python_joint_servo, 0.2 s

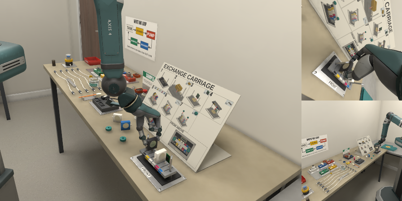R joints 75 59 118 -38 -33, 181 -484 88, -28 -24 -93, 65 -76 0, 23, tips 15 20 124, 15 70 125, 7 45 65. Torso joints 836. Base. Camera -479 -528 541, 90 8 -42, 12 -99 7
arm.servo_j([1.314, 1.023, 2.053, -0.670, -0.574])
arm.gripper.move(0.023)
arm.move_thumb(0.015, 0.020, 0.124)
arm.move_index(0.015, 0.070, 0.125)
arm.move_middle(0.007, 0.045, 0.065)
torso.move(0.836)
base.move(0.000, 0.000, 0.000)

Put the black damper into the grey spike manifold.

arm.servo_j([1.311, 1.027, 2.055, -0.676, -0.575])
arm.gripper.move(0.008)
arm.move_thumb(0.016, 0.027, 0.123)
arm.move_index(0.016, 0.064, 0.124)
